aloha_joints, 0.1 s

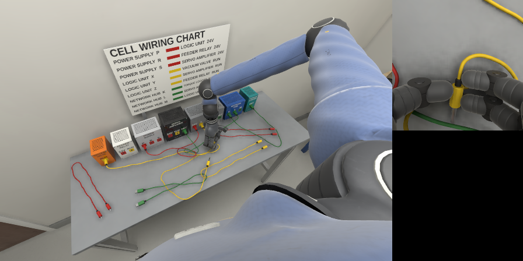R joints 88 51 -122 111 -69 -8 27, 569 -374 15, -16 -9 -98, -52 85 1, 8, tips 0 -17 159, 15 14 160, -15 14 160. Torso joints 841. Base. Head -26 52. Camera 125 -41 830, 56 -27 -79, -44 -90 0
[1.533, 0.898, -2.126, 1.944, -1.196, -0.142, 0.470, 0.05, 0.000, -0.017, 0.159, 0.015, 0.014, 0.160, -0.015, 0.014, 0.160, 0.841, 0.000, 0.000, 0.000, -0.451, 0.899]

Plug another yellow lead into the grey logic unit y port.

[1.533, 0.898, -2.126, 1.944, -1.196, -0.142, 0.470, 0.00, 0.000, -0.013, 0.159, 0.015, 0.009, 0.160, -0.015, 0.009, 0.160, 0.841, 0.000, 0.000, 0.000, -0.452, 0.899]
